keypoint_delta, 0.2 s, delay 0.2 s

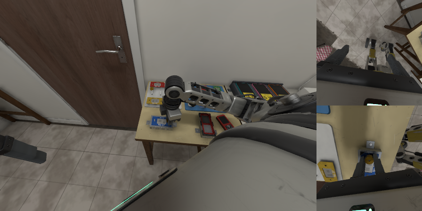R 52 442 267, 0 100 0, 23 0 -97, 24. L -294 231 23, 0 100 0, 87 0 50, 110. Base. Head -30 51. Camera 484, 0 78 63, 100 0 0

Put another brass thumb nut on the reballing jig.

R499500500497500514503500486 L500500500 B500500500
